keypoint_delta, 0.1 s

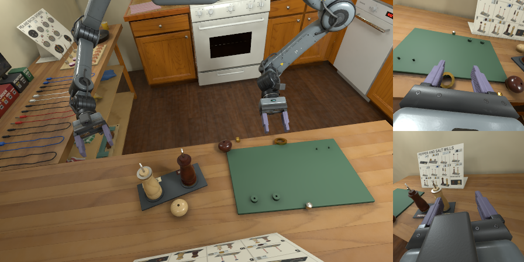R -382 499 450, 45 18 -87, -89 0 -46, 78. L 238 606 570, 0 41 -91, -100 0 0, 63. Base. Camera 686, -8 71 70, 99 11 0

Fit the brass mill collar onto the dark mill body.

R500500500500500500500500500 L516520498511497495510496502 B500500500
